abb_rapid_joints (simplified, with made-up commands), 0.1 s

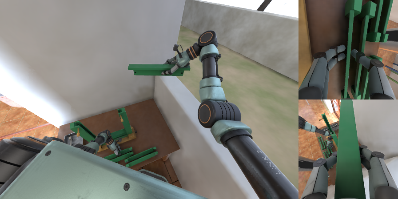R joints 68 -16 50 45 -108 21, 619 88 649, -15 73 -66, 98 21 1, 14, tips 0 -15 145, 12 16 146, -12 16 146. L joints 4 19 35 48 -66 7, 246 334 13, -20 -42 -88, -70 -57 43, 14, tips 0 16 145, 12 -15 147, -12 -15 147. Torso joints 938. Base. Head 17 50. Camera 129 24 980, 61 19 -77, 29 -96 0
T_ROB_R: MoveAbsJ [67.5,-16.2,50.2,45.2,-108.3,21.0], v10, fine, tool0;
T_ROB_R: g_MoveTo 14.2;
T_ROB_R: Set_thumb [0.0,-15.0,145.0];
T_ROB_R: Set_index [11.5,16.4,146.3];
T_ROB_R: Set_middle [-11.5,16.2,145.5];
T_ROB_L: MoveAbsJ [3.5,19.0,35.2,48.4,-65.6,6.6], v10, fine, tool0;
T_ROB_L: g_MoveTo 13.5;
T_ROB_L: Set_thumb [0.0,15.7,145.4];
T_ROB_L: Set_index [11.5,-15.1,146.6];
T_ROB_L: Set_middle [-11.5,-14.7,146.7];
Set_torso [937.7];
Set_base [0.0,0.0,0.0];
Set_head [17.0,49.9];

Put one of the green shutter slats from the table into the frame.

T_ROB_R: MoveAbsJ [67.5,-16.1,50.3,45.3,-108.3,21.1], v10, fine, tool0;
T_ROB_R: g_MoveTo 0.0;
T_ROB_R: Set_thumb [0.0,5.2,135.8];
T_ROB_R: Set_index [11.5,0.3,140.0];
T_ROB_R: Set_middle [-11.5,0.3,138.8];
T_ROB_L: g_MoveTo 4.3;
T_ROB_L: Set_thumb [0.0,10.6,145.4];
T_ROB_L: Set_index [11.5,-10.1,146.6];
T_ROB_L: Set_middle [-11.5,-9.7,146.7];
Set_base [-0.1,0.1,0.0];
